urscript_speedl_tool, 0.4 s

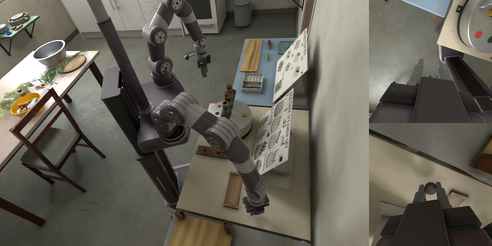R 94 1066 375, 0 100 -1, -97 0 -26, 29. L -57 888 1165, 0 100 0, -18 0 -98, 36. Base. Camera 1116, -16 74 65, 98 21 0

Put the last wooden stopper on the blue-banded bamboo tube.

speedl(in_tool([-0.216, -0.032, -0.127, 0.01, -0.01, -0.45]), a=5) # right
rq_move(202) # right
speedl(in_tool([0.000, -0.001, 0.000, 0.00, 0.00, 0.00]), a=5) # left
rq_move(158) # left
set_base([0.000, 0.000, 0.000])
